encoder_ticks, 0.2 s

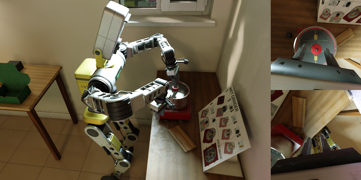R joints 128 38 -122 119 -67 71 96, 367 -140 222, 0 0 -100, -46 -89 0, 30. L joints 88 45 -76 119 -101 93 64, 433 145 233, 30 -5 -95, -13 -99 1, 60. Torso joints 421. Base. Camera 448 -844 1012, -21 73 -65, 97 23 -6
3500,2476,660,3399,1290,2857,3145,30,3052,2565,1179,3399,903,3109,2778,60,421,0,0,2048

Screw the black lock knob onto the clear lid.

3499,2475,660,3398,1291,2857,3145,30,3065,2567,1195,3301,947,3136,2791,60,421,0,0,2048
